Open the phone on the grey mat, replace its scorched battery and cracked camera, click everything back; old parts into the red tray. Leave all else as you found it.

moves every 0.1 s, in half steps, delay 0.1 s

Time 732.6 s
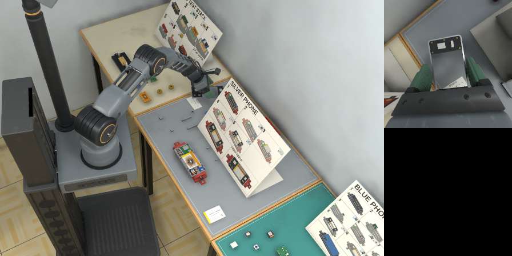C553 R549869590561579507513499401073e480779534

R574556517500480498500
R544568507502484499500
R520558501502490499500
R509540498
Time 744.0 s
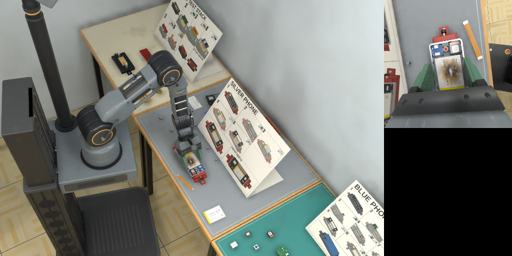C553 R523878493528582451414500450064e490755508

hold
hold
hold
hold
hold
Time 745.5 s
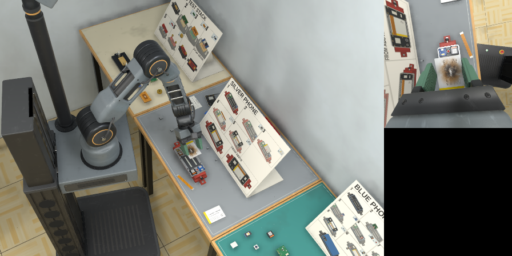C553 R521854495529582451414500449055e476735501

R473408541
R472410547
R469416550
R466416551
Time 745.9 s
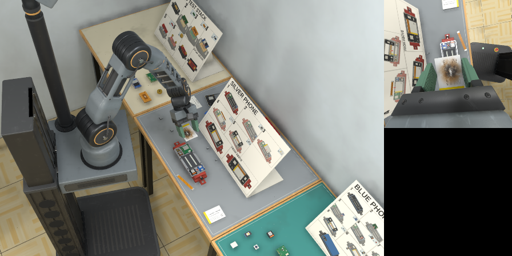C553 R515835505528582451414500449055e461725497

R465418555
R465418555
R468422554
R471430548
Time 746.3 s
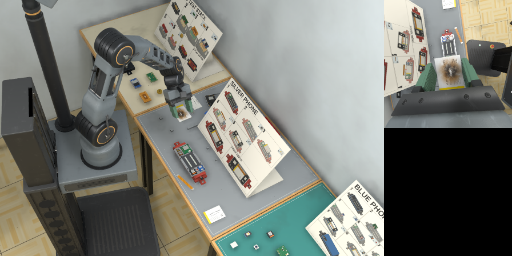C553 R508818516528582451414500449055e450720493

R478446538
R485464525
R492482515
hold
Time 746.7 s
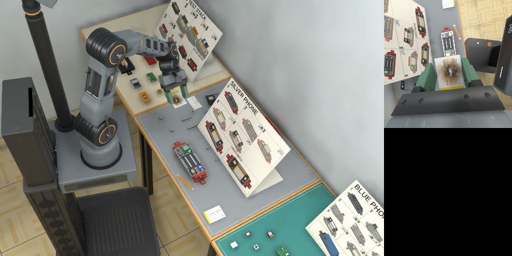C553 R504809522528582451414499450055e446719492

hold
hold
hold
B506500500
B516500500
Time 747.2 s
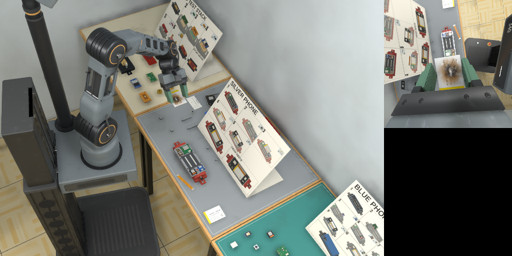C553 R504809522528582451414500450055e447719492

B528500500
B538500500
B548500500
B556500500
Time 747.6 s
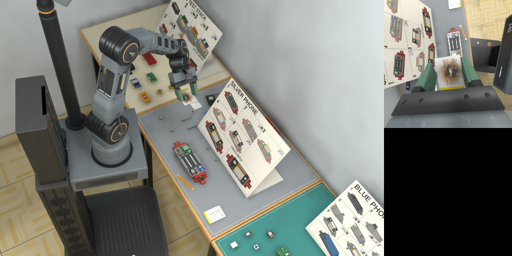C553 R519809526528582451414500450055e461719496

B562500500
B567500500
B570500500
B569500500
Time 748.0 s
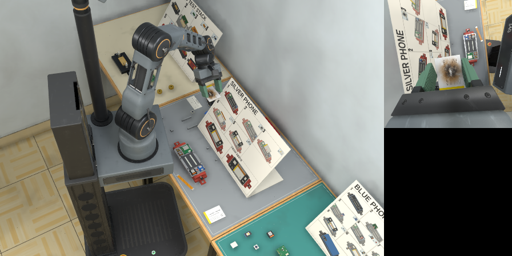C553 R545809532528582451414499450055e488719502

B569500500
B563500500
B558500500
B552500500
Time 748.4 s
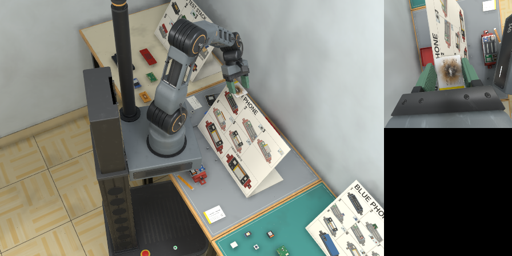C553 R571809539528582451414499450055e514719509

B542500500
B532500501
B520500501
hold
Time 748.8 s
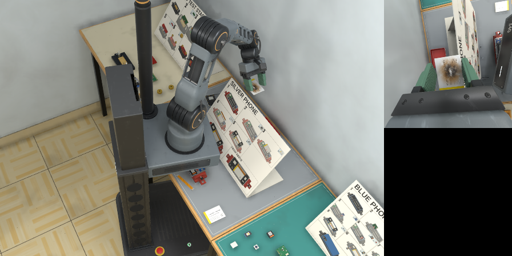C553 R585809542528582451414499450055e527719512

hold
hold
hold
hold
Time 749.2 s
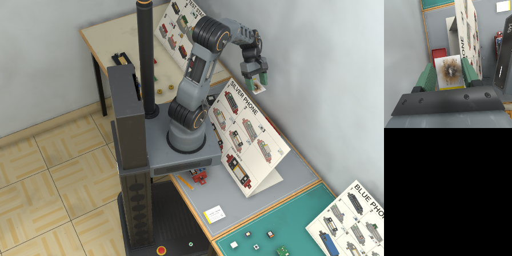C553 R585809542528582451414499449055e528719512

hold
R521500497
R545504493
R571514487
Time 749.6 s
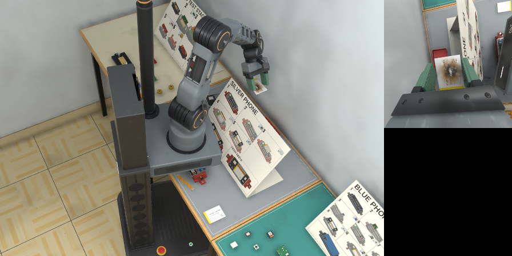C553 R589810542528582451414499450055e530720513

R582528486
R576550486
R561570487
R538588489
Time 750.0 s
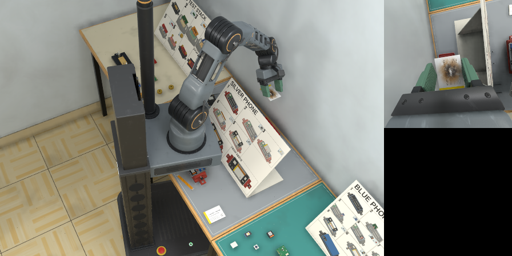C553 R605819539528582450414499450055e541725519

R518596494
R507600496500500498500
R503600497
R501602496
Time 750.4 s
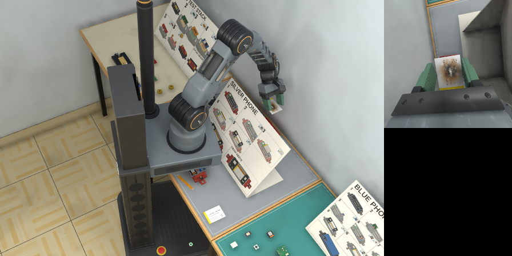C553 R607840537528582450413499450055e551734526

R503598497
R504598499
R508598502
R509592504
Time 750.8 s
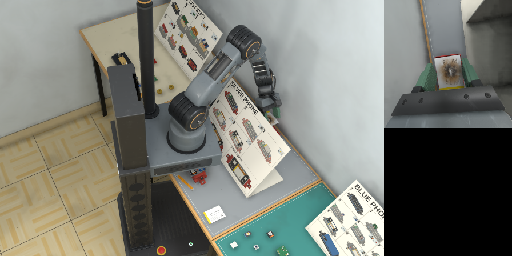C553 R609861537528582450413500450055e561747534

R509584504
R509566504
R507548504500500498500
R503524503
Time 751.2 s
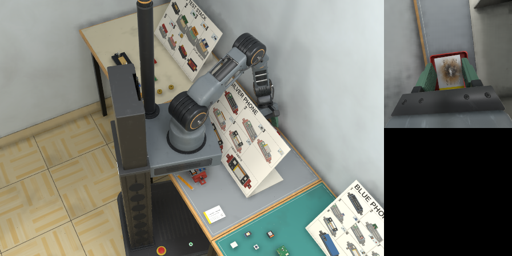C553 R610876538529582450413500450055e567759538

hold
hold
hold
R499518498500498502500
R499534496
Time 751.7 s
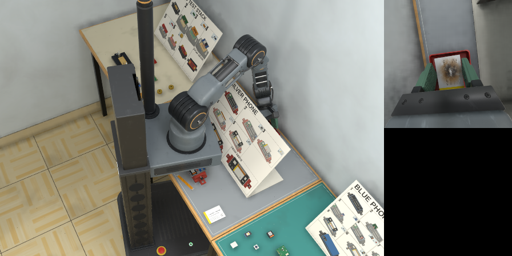C553 R611877538529582451414500450055e567760539

R499536498
R500526500
R498516500
R500510500
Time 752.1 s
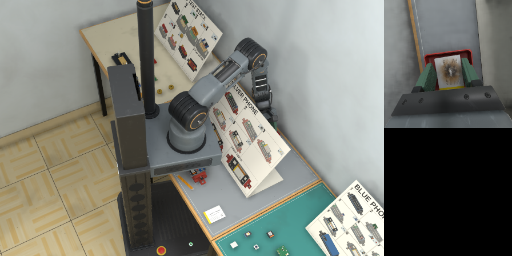C553 R610884538529582450414499449055e569765540

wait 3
R500502500
hold
R500504500
hold
hold
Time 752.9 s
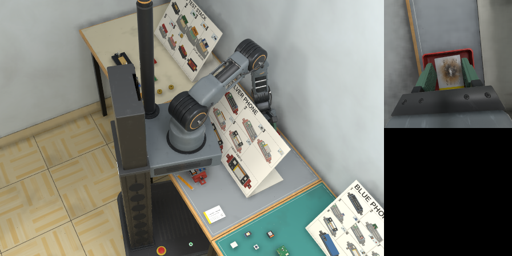C553 R610884538529582451414500449055e569766540

R500502500
R500500500500500500510
R500500500500500500505
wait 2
R500496498
R500480498
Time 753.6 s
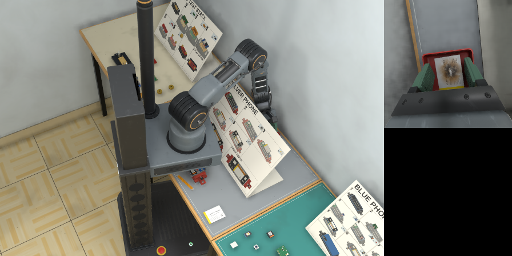C553 R610884538529582451414500449060e569765540

R500458500
R498438500
R496426499
R493414496
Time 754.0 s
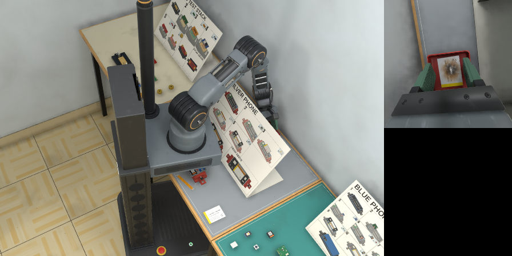C553 R610875538529582451414500449060e566756537

R489406493
R490396491
R494392492
R498386493
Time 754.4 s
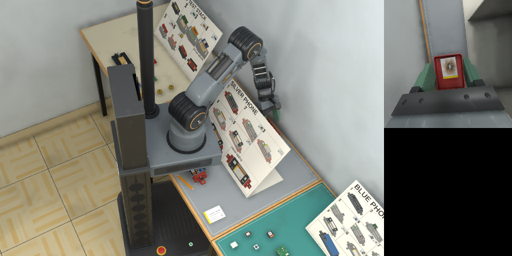C553 R608854536529582451414500449060e557740530

R501386494
R503386495
R504388493
R500390484
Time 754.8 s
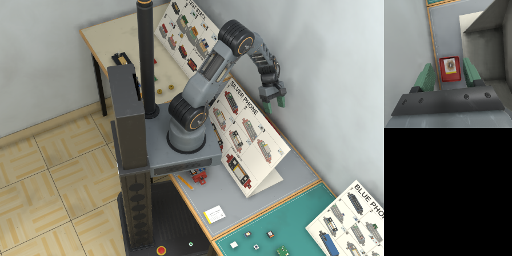C553 R608830535529582451414500449060e546728520

R496396468
R486420443
R479450427
R480476431
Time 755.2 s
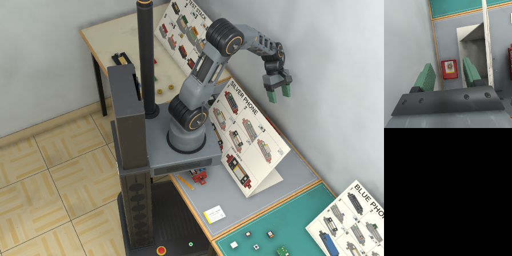C553 R606811527529582451414500449060e535720509

R486490449
R494500474
hold
hold
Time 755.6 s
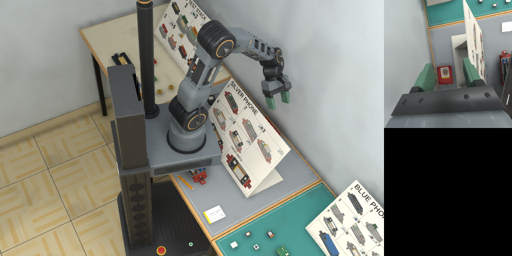C553 R604809518529582451414500449060e531719505

hold
B498500500
B490500500
R498500500 B479500500
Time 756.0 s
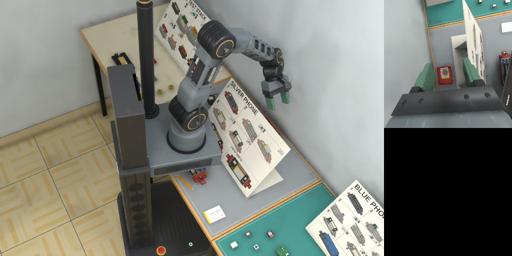C553 R603810518528582450414499449060e530719505

B467500500
B456500501
B447500501
B442500501
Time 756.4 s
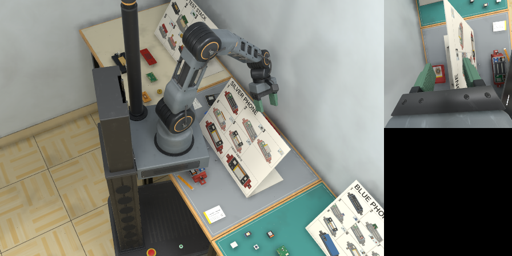C553 R586809513529582450414499449060e513719501

B436500500
B432500500
B429500501
R498498500 B431500501
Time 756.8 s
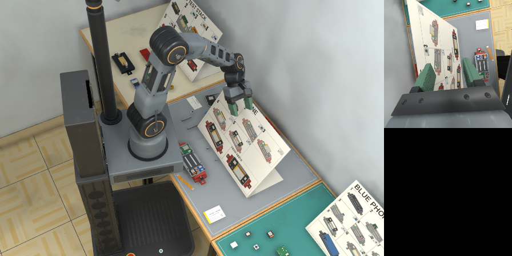C553 R559809507529582451414500449060e487719494

B432500501
B437500501
B443500501
B453500500
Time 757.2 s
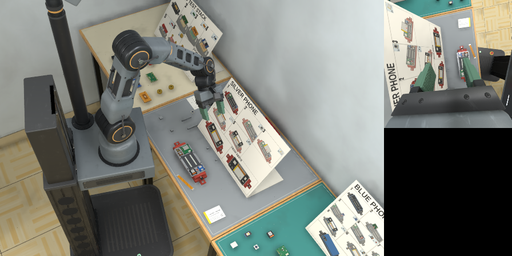C553 R533809501529582451414500449060e461719488

B462500500
B473500500
B485500500
hold
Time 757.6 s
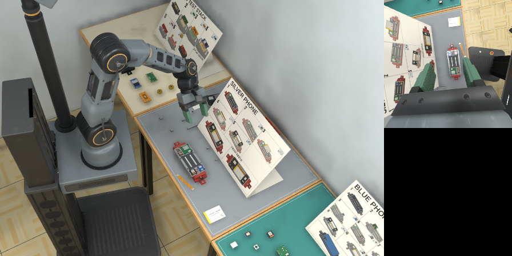C553 R522809498529582451414500449060e449719485

hold
hold
hold
hold
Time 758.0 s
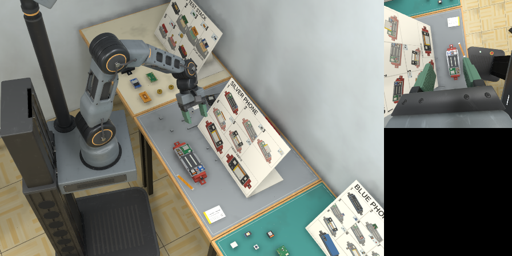C553 R522809498529582451414499449060e449719485

hold
R506514485499494504500
R510530470498488508503
R516548455496480514500
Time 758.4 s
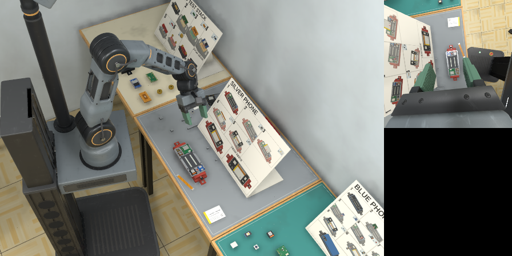C553 R523812495529582451416497445060e451719485

R520554447498472516505
R521556443500466516500
R520554447502464515503
R519552451503464513500
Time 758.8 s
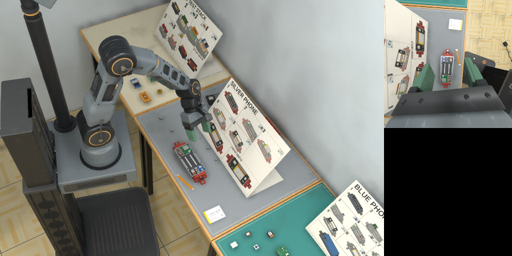C553 R527824483529585457432487428068e457721483

R518550455503464511500
R517546457504464509500
R517544459506464508504
R517546457506464508500
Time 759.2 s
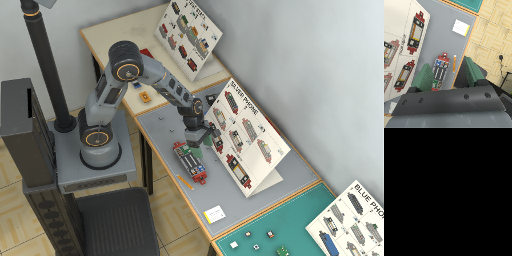C553 R531834474532589468454485413072e463723480

R517546459506462508500
R517544459507462506500
R517544459510462503504
R519544459510464501500
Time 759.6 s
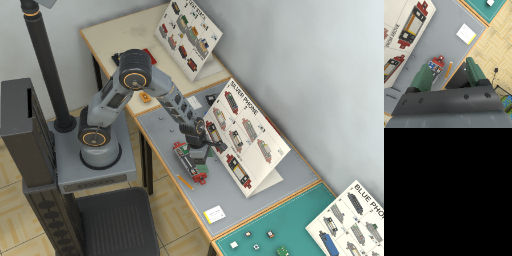C553 R535844465535592482480488403076e471727474

R519544457511464499500
R519544457509464496500
R520544456510464494500
R522548454510464492500
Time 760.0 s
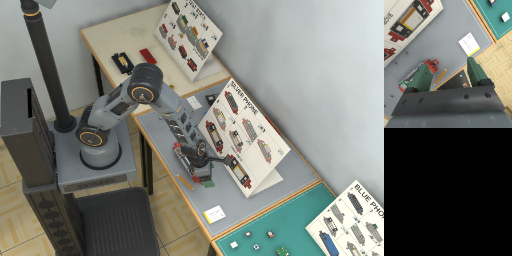C553 R539854456539592498506495400076e479733464

R525548453509464490500
R523550452510466486500
R523554450510466484500
R524558448509470482500
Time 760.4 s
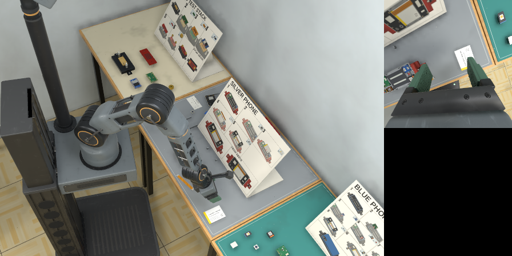C553 R543865446546588515531501405076e487744451

R523558452506474483500
R516550463504480486500
R510538476503488490500
R505522489
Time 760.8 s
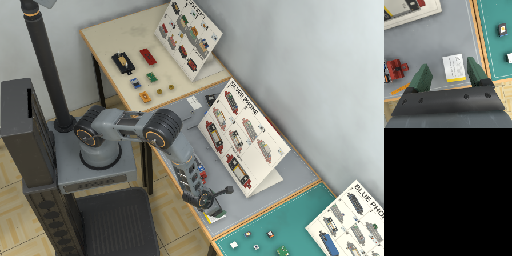C553 R547875438551582526545500411076e492756441

hold
R500500500500500500500
hold
hold
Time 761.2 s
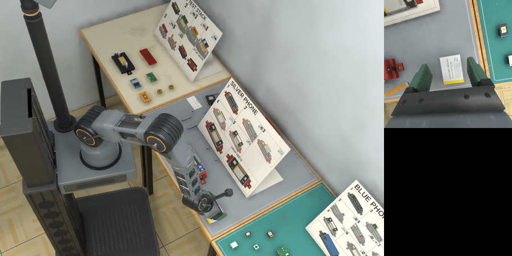C553 R547876438551582526546500411076e492757440

R502518499500500500492
R505536497499500502488
R507542498
R505536497
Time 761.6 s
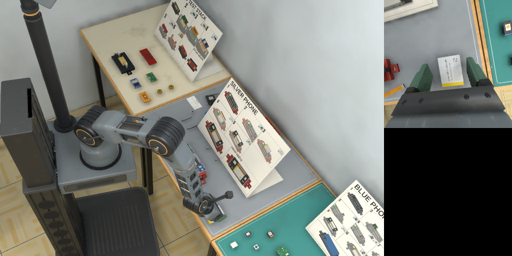C553 R548882437550582526546500411064e494762439

R502522499
R501510498
R500502500
hold
